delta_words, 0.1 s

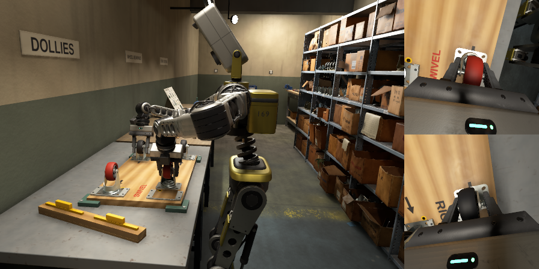R -289 396 1345, -3 95 -32, -100 0 8, 52. L -115 382 1021, 3 92 40, 100 1 -8, 49. Base. Camera 470, 1 22 97, 100 -3 0

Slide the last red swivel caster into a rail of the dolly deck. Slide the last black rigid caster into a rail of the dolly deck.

R down 3 away 5 tipaway 0 close 10 L down 2 near 6 cw 1 close 10 B500500500
